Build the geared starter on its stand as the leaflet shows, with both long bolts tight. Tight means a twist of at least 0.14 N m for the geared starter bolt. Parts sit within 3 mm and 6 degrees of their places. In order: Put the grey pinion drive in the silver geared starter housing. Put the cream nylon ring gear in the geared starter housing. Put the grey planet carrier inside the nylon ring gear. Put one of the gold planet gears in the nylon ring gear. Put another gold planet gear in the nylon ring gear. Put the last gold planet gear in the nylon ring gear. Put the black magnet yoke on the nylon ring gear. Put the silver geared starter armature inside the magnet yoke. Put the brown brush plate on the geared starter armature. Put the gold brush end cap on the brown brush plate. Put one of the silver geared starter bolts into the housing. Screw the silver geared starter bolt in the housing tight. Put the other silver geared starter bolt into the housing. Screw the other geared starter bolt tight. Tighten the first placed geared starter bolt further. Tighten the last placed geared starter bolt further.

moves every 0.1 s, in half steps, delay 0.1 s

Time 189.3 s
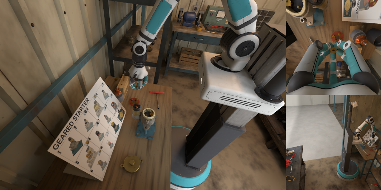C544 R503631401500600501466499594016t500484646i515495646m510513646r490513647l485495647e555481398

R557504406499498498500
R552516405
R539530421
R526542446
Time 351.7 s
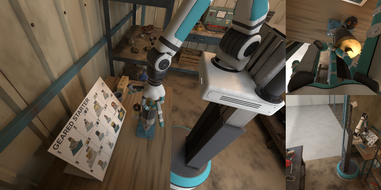C544 R518621357501600500578499563017t500483647i616462626m510512645r491514646l387463628e570473379

R502498504500400500500
R503498501500396500500l500501500
R503498501500396500500
R503498501498396501500i503499497
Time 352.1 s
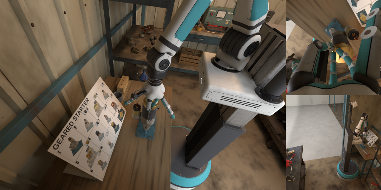C544 R518621357500600501520499598019t500482647i611464631m510514646r490514646l387463629e570473379

R503500501498396501500
R503500501500396500500
R501498502500396500500
R501498502500396500500
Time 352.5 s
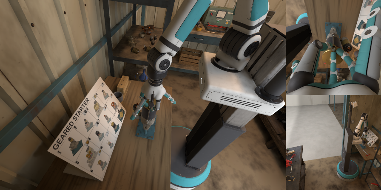C544 R518621357500600500445500584019t500482647i611464630m510514646r490514646l387464629e570473379

R503498501500398500500
R503498501500398500500
R503498501500396500500
R502498504500396500500
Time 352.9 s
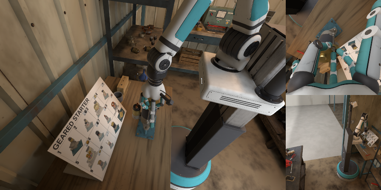C544 R518621357500600500402500522019t500482647i612464630m510514646r490514646l387464629e570473379

R501498502500396500500
R503498501500396500500
R503498501500396500500
R503498501500396500500
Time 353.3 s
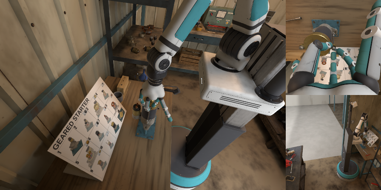C544 R518621357500600500416500446019t500482647i612464630m510514646r490514646l387464629e570473379

R503498501500396500500
R503500501500396500500
R501500502500396500500
R501498502500396500500
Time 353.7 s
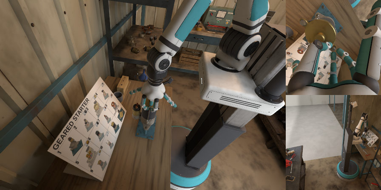C544 R518621357500600500478500402019t500482647i612464630m510514646r490514646l387464629e570473379

R503498503500396500500
R503498503498396501500
R503498501498396501500
R503498501500398500500
